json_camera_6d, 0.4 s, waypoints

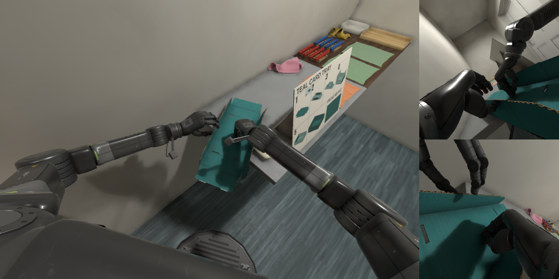R 125 -14 755, -3 41 91, -19 -90 40, 0, tips 13 44 120, 24 51 126, 3 48 124, -13 51 122, -27 53 109. L 14 -42 701, 71 15 69, -59 65 47, 29, tips 15 -25 124, 21 -69 126, 4 -70 125, -12 -70 122, -28 -72 109. Base. Head 14 52. Camera 1412, 0 -60 -80
{"right": {"position": [0.125, -0.014, 0.755], "rotation": [-0.982, 0.157, -0.109, -0.188, -0.897, 0.401], "gripper": 0.000, "thumb": [0.013, 0.044, 0.120], "index": [0.024, 0.051, 0.126], "middle": [0.003, 0.048, 0.124], "ring": [-0.013, 0.051, 0.122], "little": [-0.027, 0.053, 0.109]}, "left": {"position": [0.014, -0.042, 0.701], "rotation": [0.383, 0.742, -0.551, -0.595, 0.654, 0.468], "gripper": 0.029, "thumb": [0.015, -0.025, 0.124], "index": [0.021, -0.069, 0.126], "middle": [0.004, -0.070, 0.125], "ring": [-0.012, -0.070, 0.122], "little": [-0.028, -0.072, 0.109]}, "base": [0.000, 0.000, 0.000], "head": [0.245, 0.909]}

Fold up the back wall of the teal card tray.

{"right": {"position": [0.125, -0.009, 0.760], "rotation": [-0.982, 0.156, -0.110, -0.188, -0.893, 0.408], "gripper": 0.000, "thumb": [0.011, 0.042, 0.120], "index": [0.023, 0.052, 0.126], "middle": [0.002, 0.054, 0.127], "ring": [-0.013, 0.051, 0.122], "little": [-0.027, 0.053, 0.109]}, "left": {"position": [0.035, -0.032, 0.700], "rotation": [0.361, 0.742, -0.565, -0.593, 0.650, 0.475], "gripper": 0.021, "thumb": [0.019, -0.034, 0.122], "index": [0.021, -0.070, 0.126], "middle": [0.004, -0.070, 0.126], "ring": [-0.012, -0.070, 0.122], "little": [-0.028, -0.072, 0.109]}, "base": [0.000, 0.000, 0.000], "head": [0.246, 0.909]}
